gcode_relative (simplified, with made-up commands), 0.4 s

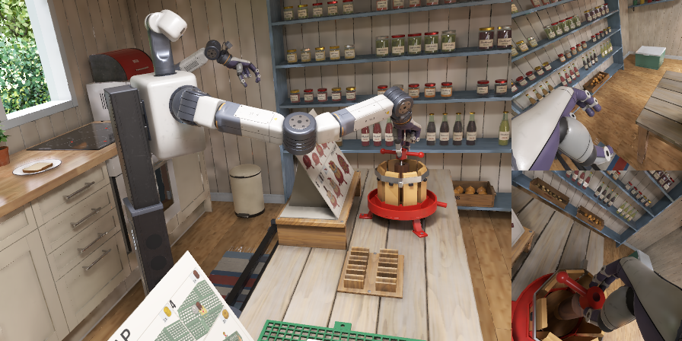R 681 -464 252, 0 2 -100, 87 50 1, 28, tips 15 24 124, 24 67 126, 6 67 125, -10 42 56, -22 42 51. L 520 316 443, 20 -37 -91, -97 -22 -12, 58, tips 14 -10 125, 24 -84 125, 6 -83 125, -10 -40 66, -21 -39 60. Base. Camera -342 -1540 744, 39 86 -34, 89 -44 -11

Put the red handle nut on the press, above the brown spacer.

T1 G91 G1 X0.9 Y-0.5 Z-9.4 A0.0 B0.0 C0.0 S13.4
T2 G91 G1 X0.0 Y0.0 Z0.0 A0.0 B0.0 C0.0 S58.9
